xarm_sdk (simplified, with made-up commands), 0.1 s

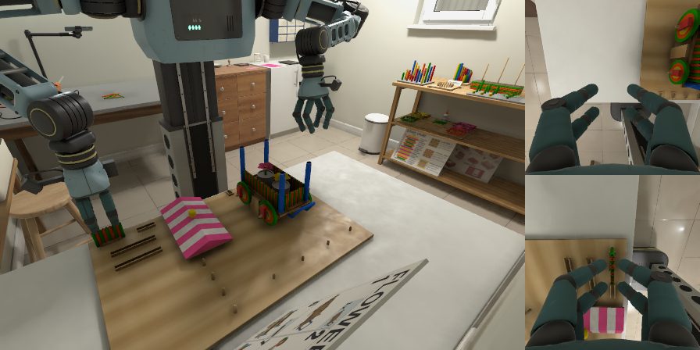R 289 -373 72, 0 0 -100, -100 1 0, 14, tips 19 -15 131, 19 15 131, -19 15 131, -19 -15 131. L 324 199 161, 17 -1 -99, -1 -100 0, 38, tips 19 27 131, 19 -27 131, -19 -27 131, -19 27 131. Base. Camera 829 -360 429, -69 51 -51, 59 80 0
right.set_servo_cartesian([289.2, -373.0, 71.5, 179.9, -0.1, -90.6])
right.set_gripper_position(104)
right.move_thumb(18.6, -14.8, 130.8)
right.move_index(18.6, 15.1, 131.2)
right.move_middle(-18.6, 15.1, 130.9)
right.move_ring(-18.6, -15.0, 130.9)
left.set_servo_cartesian([324.5, 198.9, 161.3, 179.8, -9.8, -0.6])
left.set_gripper_position(288)
left.move_thumb(19.0, 27.1, 131.1)
left.move_index(18.6, -27.0, 131.3)
left.move_middle(-18.6, -27.2, 130.7)
left.move_ring(-18.6, 26.9, 131.0)
base.move(0.0, 0.0, 0.0)

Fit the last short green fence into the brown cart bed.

right.set_servo_cartesian([290.3, -372.5, 53.7, 180.3, -0.1, -91.1])
right.move_thumb(18.6, -14.0, 130.8)
right.move_index(18.6, 14.7, 131.1)
right.move_middle(-18.6, 14.7, 130.9)
right.move_ring(-18.6, -14.7, 130.9)
left.set_servo_cartesian([324.7, 199.1, 161.2, 179.7, -9.8, -0.6])
left.move_thumb(19.0, 26.3, 131.2)
left.move_index(18.6, -26.9, 131.3)
left.move_middle(-18.6, -26.4, 130.7)
left.move_ring(-18.6, 26.9, 130.9)
base.move(-0.1, 0.1, 0.0)
